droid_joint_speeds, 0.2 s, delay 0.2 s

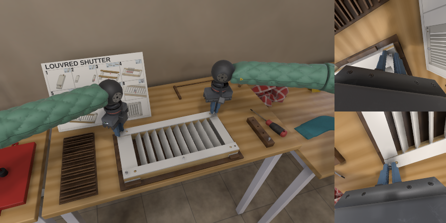R joints 96 49 -98 110 -88 85 -112, 741 -216 66, 0 0 -100, 15 99 0, 10. L joints 105 47 -110 109 96 -78 -69, 744 215 62, 1 0 -100, 78 -62 1, 20. Torso joints 598. Base. Camera 139 193 736, 68 -21 -70, -29 -96 1

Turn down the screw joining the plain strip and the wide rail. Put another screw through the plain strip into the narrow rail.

[0.04, -0.01, -0.04, 0.00, 0.02, -0.02, 2.01, 1.00, 0.11, -0.03, -0.13, 0.00, 0.06, 0.07, 2.02, 0.82, -0.002, 0.000, 0.000, 0.00]
